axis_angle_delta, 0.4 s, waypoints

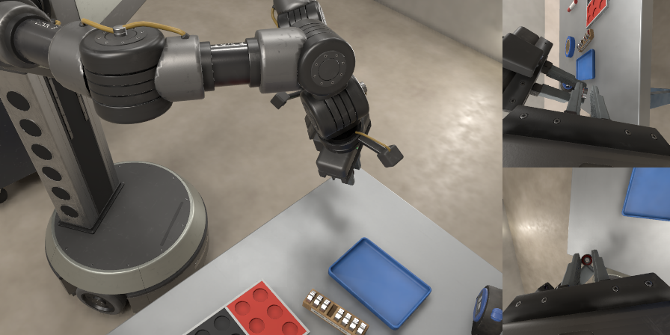R 706 -250 945, 22 31 -93, -17 -92 -35, 21. L 682 -238 941, 43 -79 -43, -21 37 -90, 16. Camera 687 -825 1554, -18 65 -74, 96 27 0

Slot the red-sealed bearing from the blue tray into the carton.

right position: 0.0 0.0 0.0; gripper: 1.3
left position: 0.0 -0.1 -0.1; rotation: 0.29 -0.96 -0.05 0.5; gripper: 0.0
